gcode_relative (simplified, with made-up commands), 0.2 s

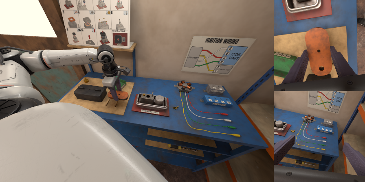R 382 -254 358, 73 47 -50, 57 -82 5, 128. L 357 414 91, 11 6 -99, -85 -51 -12, 56. Base. Head 42 43. Camera 131 56 499, 54 49 -68, 67 -74 0

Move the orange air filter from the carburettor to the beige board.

T2 G91 G1 X-21.1 Y21.2 Z-25.3 A-2.4 B4.1 C-0.1 S49.7
